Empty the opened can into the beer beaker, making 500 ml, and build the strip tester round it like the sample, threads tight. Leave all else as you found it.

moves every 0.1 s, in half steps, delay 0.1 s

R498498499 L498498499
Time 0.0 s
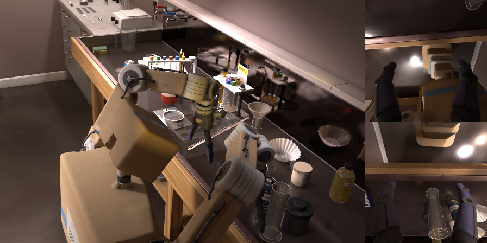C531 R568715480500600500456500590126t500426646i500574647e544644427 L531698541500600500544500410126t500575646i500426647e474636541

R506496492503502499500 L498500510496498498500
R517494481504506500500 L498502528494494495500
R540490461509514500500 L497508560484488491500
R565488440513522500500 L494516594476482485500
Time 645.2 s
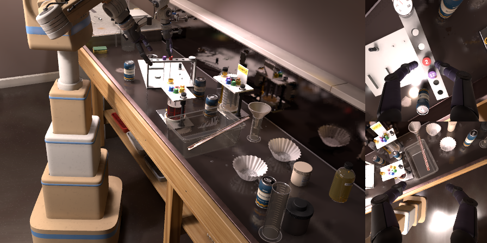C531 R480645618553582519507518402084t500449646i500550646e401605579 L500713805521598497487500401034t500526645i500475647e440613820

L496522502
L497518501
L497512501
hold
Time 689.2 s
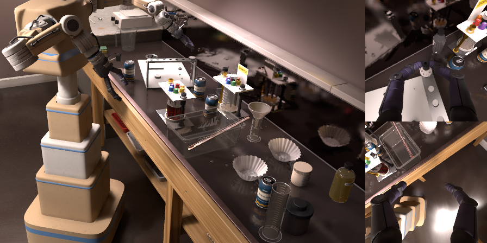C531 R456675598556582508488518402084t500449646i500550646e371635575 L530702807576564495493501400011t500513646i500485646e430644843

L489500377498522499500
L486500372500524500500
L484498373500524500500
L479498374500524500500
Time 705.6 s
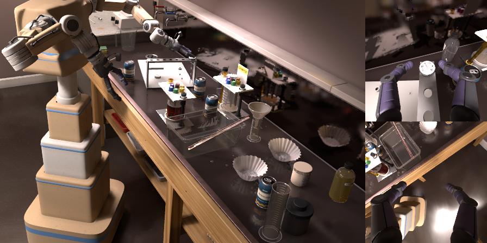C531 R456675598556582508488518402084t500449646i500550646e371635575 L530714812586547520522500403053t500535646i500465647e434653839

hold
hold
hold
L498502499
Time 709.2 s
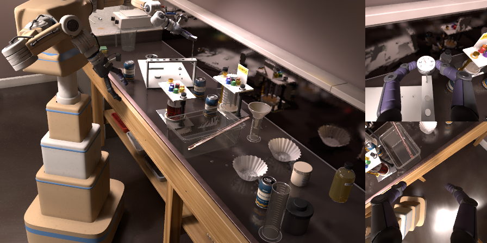C531 R456675598556582508488518403084t500449646i500550646e371635575 L531687811586547518521499402035t500526645i500475646e432644842

L505412480500502500500
L516424444502506501500
L525444411502510501500
L529468396500510500500
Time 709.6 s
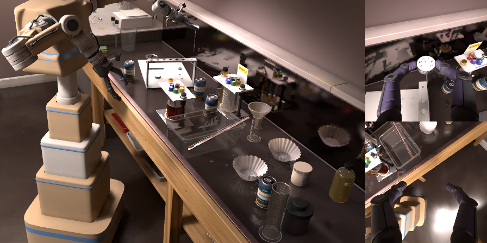C531 R456674598556582508488518402084t500449646i500550646e371635575 L533670804587547516518500402035t500526645i500475646e436636838

L524484409500508500500
L515490435
L504494465501502498500
hold
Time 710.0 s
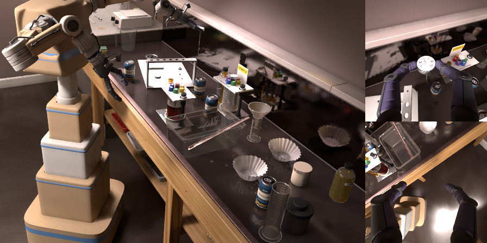C531 R456675597556582508488518403084t500449646i500550646e371635575 L538667786588547512513500401035t500526645i500475646e447633825

L498498499498502499500
hold
hold
hold
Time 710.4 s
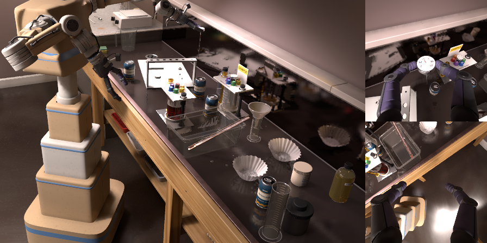C531 R456675598556582508488518403084t500449646i500550646e371635575 L538667786588547510512499401035t500526645i500475646e447634825

hold
L495498502
hold
hold
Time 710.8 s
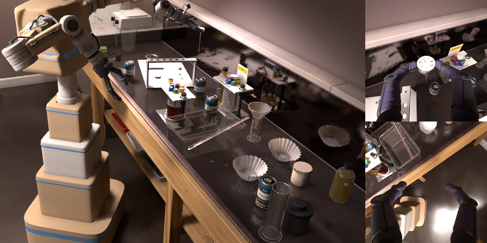C531 R456675598556582508488518403084t500449646i500550646e371635575 L538667786588547510512499401035t500526645i500475646e446634825

hold
B500498501
B499493504
B498485508
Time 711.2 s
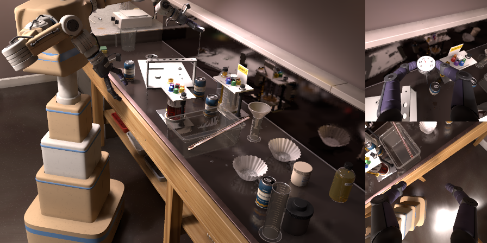C531 R456675598556582508488518402084t500449646i500550646e371635575 L538667786588547511512499401035t500526645i500475646e446634825

B496477512
B495468516
B494461520
B494455524
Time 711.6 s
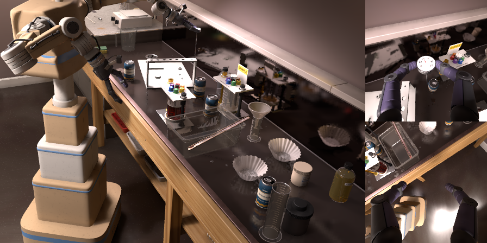C531 R457674589556582511492518402084t500449646i500550646e374635562 L530667781587547515517499401035t500526645i500475646e437634816

B493449527
L497498501 B493444529
B492442530
B492440532
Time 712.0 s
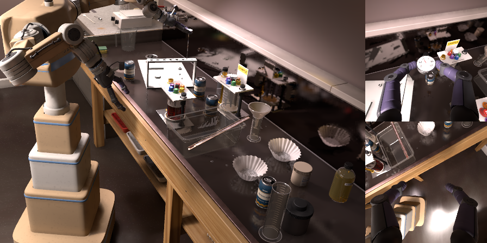C531 R462675574555582516501518402084t500449646i500550646e381635540 L518667772586547522525499403035t500526645i500475646e422634799

B492438533
B492436533
B492436533
B492439532
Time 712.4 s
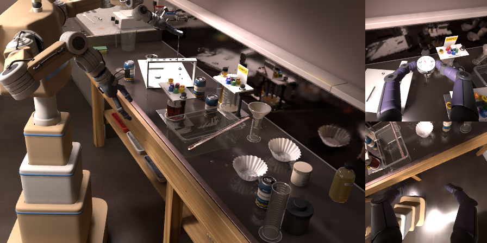C531 R468674560553582520509518402084t500449646i500550646e388635522 L507667762583547529533499406035t500526645i500475646e411634783

B492444529
B493447527
B494451526
B494458522
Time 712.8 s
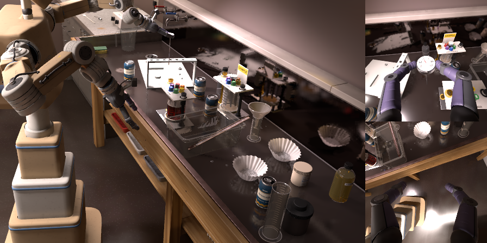C531 R474675546551582525518519403084t500449646i500550646e399635501 L496667750581547537542500409035t500526645i500475646e398634762

B495464519
B496471515
B497479511
B498487507
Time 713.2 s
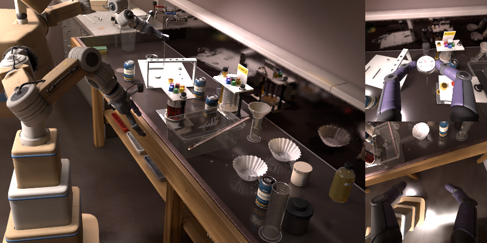C531 R479675537550582528523519404084t500449646i500550646e408635488 L490667742579547541546500411035t500526645i500475646e391634749

R496496505
hold
hold
hold
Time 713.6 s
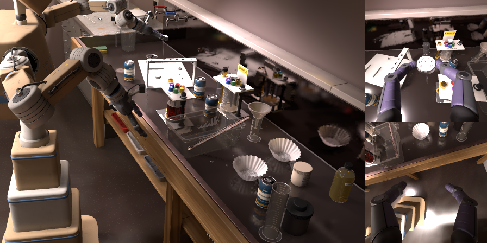C531 R480675537549582528524518405084t500449646i500550646e409635485 L489667742578547541547499412035t500526645i500475646e389634746

hold
L503496484
L515496468500502500500
L531496442502504501500
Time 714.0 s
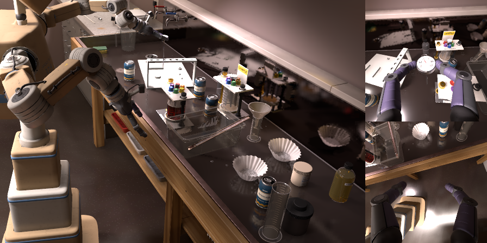C531 R480675536549582528523518405084t500449646i500550646e409635485 L490667740578547541547499412035t500526645i500475646e390634745

L548494417502506501500
L555494402500506500500
L555494394500506500500
R496496502 L549500394500506500500
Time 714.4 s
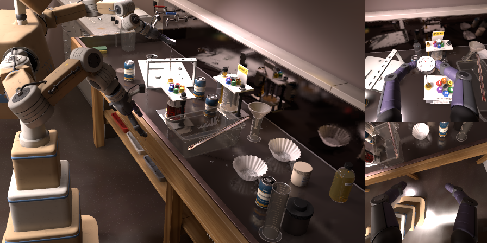C531 R480675537549582528523518405084t500449646i500550646e409635485 L503667719580547538543500410035t500526645i500475646e405632730

L541504406501506498500
L523514443
L507522480498502499500
L497518500
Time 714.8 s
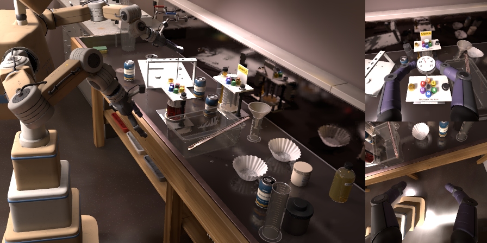C531 R480675536549582528523519405084t500449646i500550646e409635485 L509669705581547536541501409035t500526645i500475646e412633719

L495512503
hold
hold
hold
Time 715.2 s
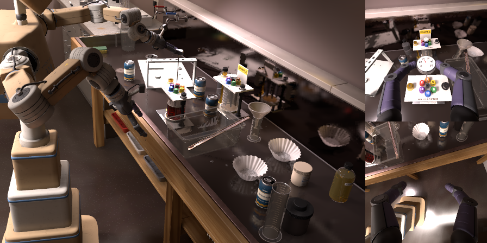C531 R480675537549582528523518405084t500449646i500550646e409635485 L509672705581547536540500408035t500526645i500475646e412634719

hold
hold
hold
hold
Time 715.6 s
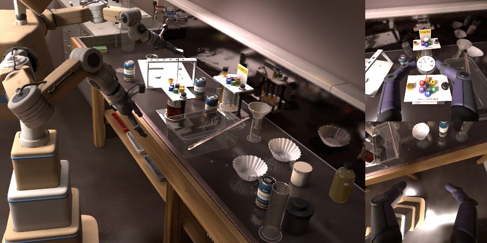C531 R480675537549582528523519405084t500449646i500550646e409635485 L509672705581547535540500408035t500526645i500475646e412634720

L496496505
hold
hold
hold
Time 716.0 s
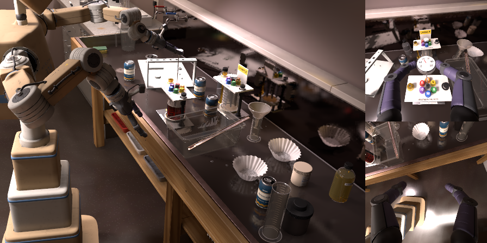C531 R480675537549582528523519405084t500449646i500550646e409635485 L509671706581547535540500408035t500526645i500475646e412634720

hold
hold
hold
hold
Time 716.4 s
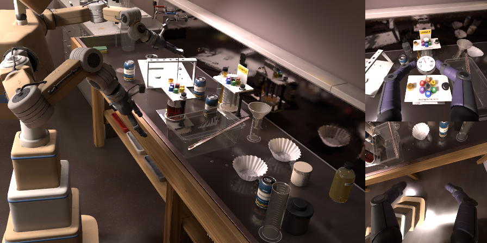C531 R480675537549582528523519405084t500449646i500550646e409635485 L509671706581547536540500408035t500526645i500475646e412634720

hold
L494500500
hold
L496502499
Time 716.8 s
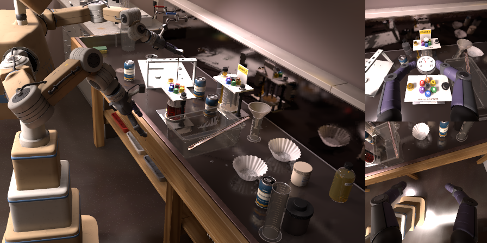C531 R480675537549582528523518405084t500449646i500550646e409635485 L509672706581547535540500408035t500526645i500475646e412634720

L496504499
L496506499
L494506500
L494506500
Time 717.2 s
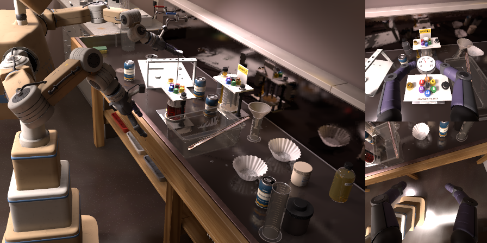C531 R480675537549582528523519405084t500449646i500550646e409635485 L509673705581547536540500408035t500526645i500475646e412635720

L496504502
L497504500
L496504502
L496504502
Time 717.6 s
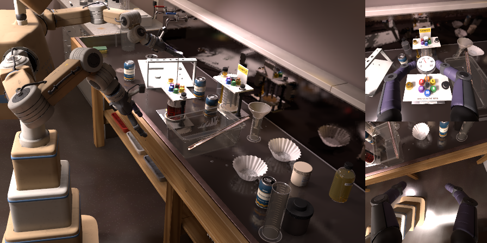C531 R480675537549582528523518405084t500449646i500550646e409635485 L509675705581547536540500408035t500526645i500475646e412636720

hold
hold
hold
hold
